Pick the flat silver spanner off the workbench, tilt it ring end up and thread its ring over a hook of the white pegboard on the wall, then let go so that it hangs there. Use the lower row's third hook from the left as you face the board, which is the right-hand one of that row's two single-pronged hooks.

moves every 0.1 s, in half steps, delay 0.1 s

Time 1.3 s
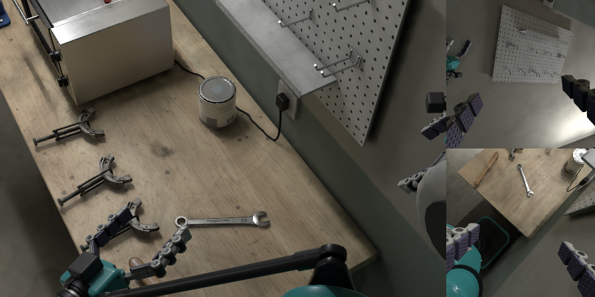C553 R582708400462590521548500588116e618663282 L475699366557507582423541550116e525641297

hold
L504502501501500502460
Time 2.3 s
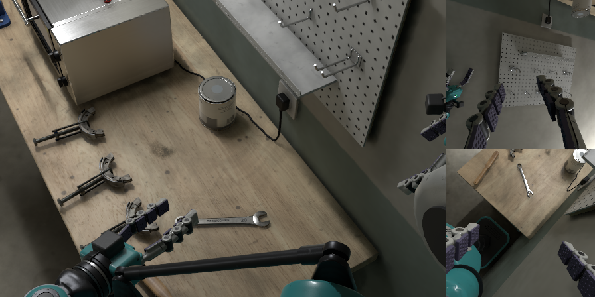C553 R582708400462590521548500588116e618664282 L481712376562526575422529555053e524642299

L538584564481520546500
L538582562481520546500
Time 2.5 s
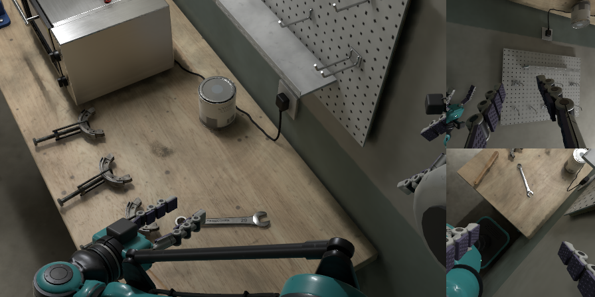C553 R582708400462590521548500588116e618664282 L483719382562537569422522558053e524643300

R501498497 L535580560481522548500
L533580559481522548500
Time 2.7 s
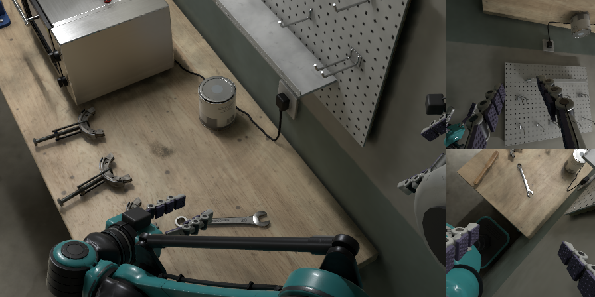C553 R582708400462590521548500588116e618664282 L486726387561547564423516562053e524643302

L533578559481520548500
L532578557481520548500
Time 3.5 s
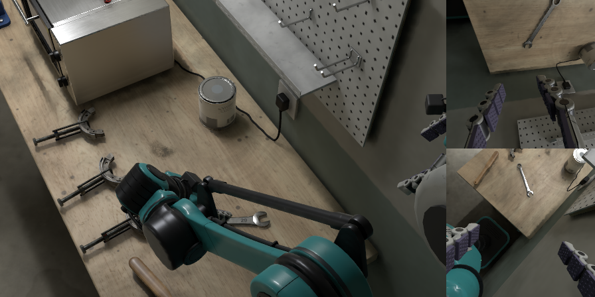C553 R582708400462590521548500588116e619664281 L496751405540584537436496577053e523644312

L525576555483522545500
L525576555481520546500
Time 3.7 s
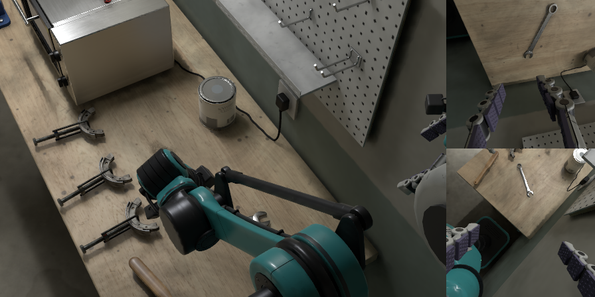C553 R582708400462590521548500588116e619664281 L497756409534588533441493580053e522645316

L525576555481520546500
L525576555483520545500
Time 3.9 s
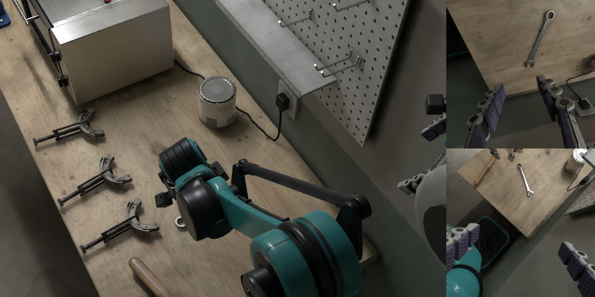C553 R582708400462590521548500588116e619664281 L499764414522594525448490585053e522647322

L525578553483522545500
L523578554483522545500
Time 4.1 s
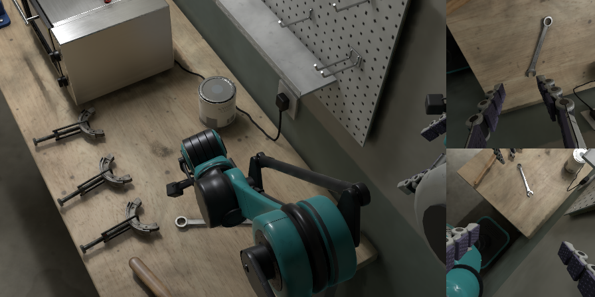C553 R582708400462590521548500588116e619664281 L501769417514597520452489587053e523649329

L523580554483522545500
L523582554483522545500
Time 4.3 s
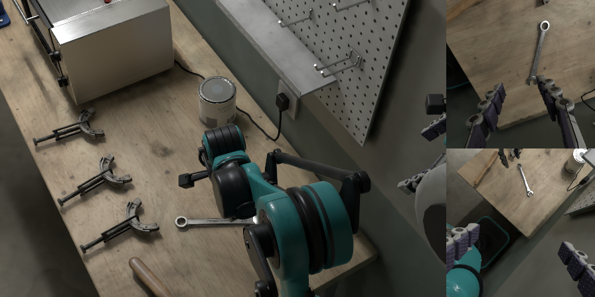C553 R582708400462590521548500588116e619664281 L503777423500599514461488591053e524653336

L521586554483522545500
L521588554483522545500
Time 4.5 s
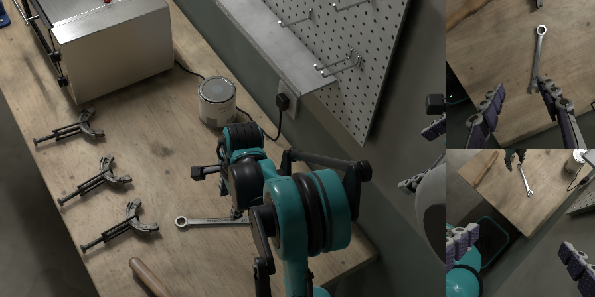C553 R582708400462590521548500588116e619664281 L505783427489599509468488594053e526657344

L518592553481520546500
L518594553481520546500
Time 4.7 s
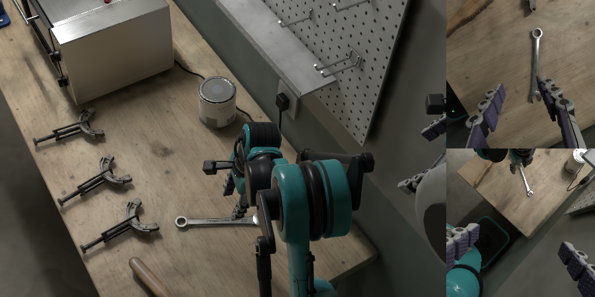C553 R583708400462590521548500588116e619664281 L506790432478597505475489596053e529663353

L516598552481520546500
L511604551483522545500
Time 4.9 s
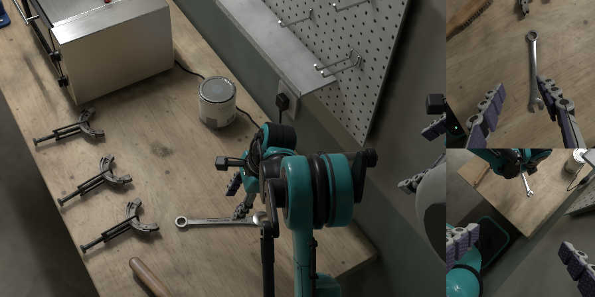C553 R583708400462590521548500588116e619664281 L507798436466594502481492598053e532671361

L506610546483520541500
L500610540485518534500
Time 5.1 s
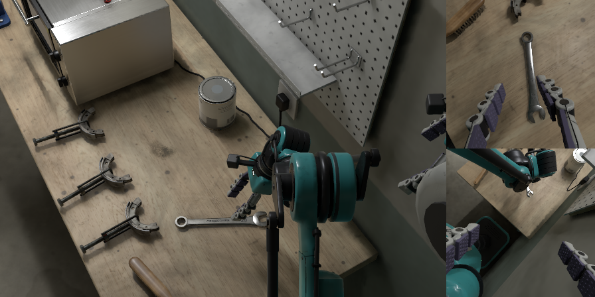C553 R583708400462590521548500588116e619664281 L508806440455589499488495599053e536681369

L494598527491512524500
L490578516
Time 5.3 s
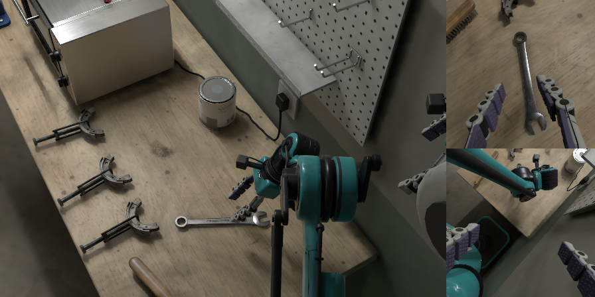C553 R583708400462590521548500588116e619664281 L509815444446584498493498600053e539692375

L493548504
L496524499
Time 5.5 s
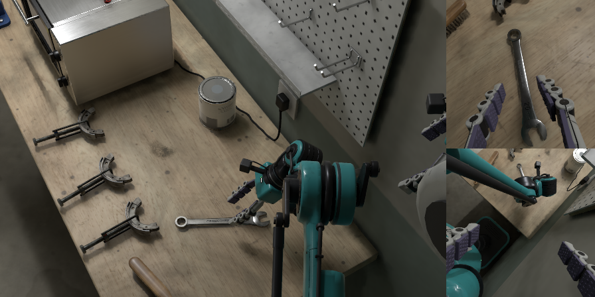C553 R583708400462590521548500588116e618664281 L508822446441581498496500600053e541701378

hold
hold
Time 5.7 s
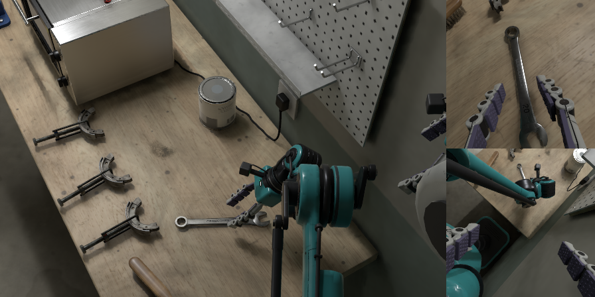C553 R583708400462590521548500588116e618664281 L508825446441581498496500600053e541703379

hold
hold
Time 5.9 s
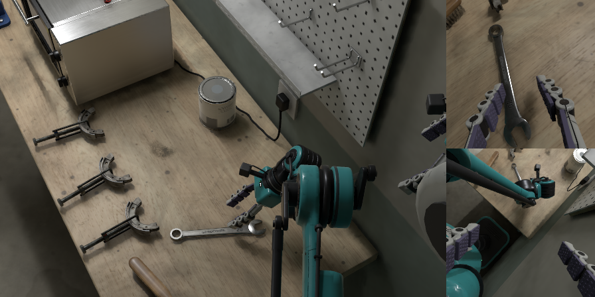C553 R583708400462590521548500588116e618664281 L508825446441581498496500600053e541704379

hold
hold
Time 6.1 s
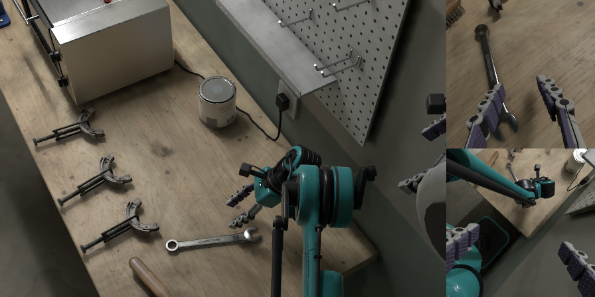C553 R583708400462590521548500588116e618664281 L508825446441581498496500600053e541704379

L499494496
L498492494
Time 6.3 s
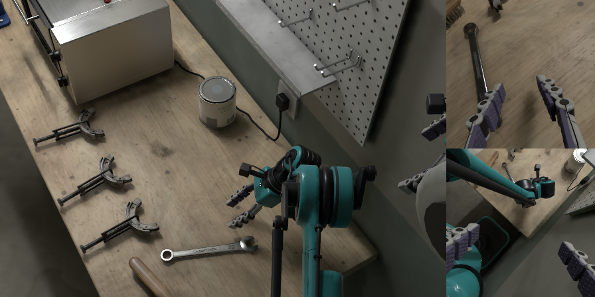C553 R583708400462590521548500588116e618664281 L508825446441581498496500600053e541704379

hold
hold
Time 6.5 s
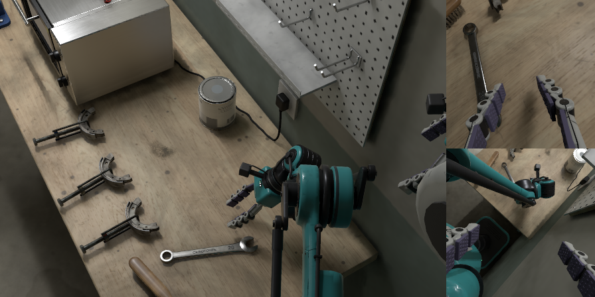C553 R583708400462590521548500588116e618664281 L508825446441581498496500600053e541704379

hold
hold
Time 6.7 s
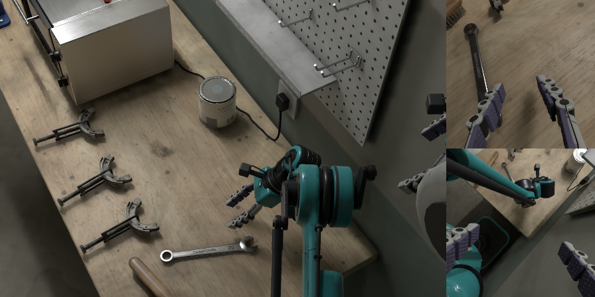C553 R583708400462590521548500588116e618664281 L507825446441581498496500600053e541703379

L491496486500498500500
L484496469499496498500
L470494444499492498500
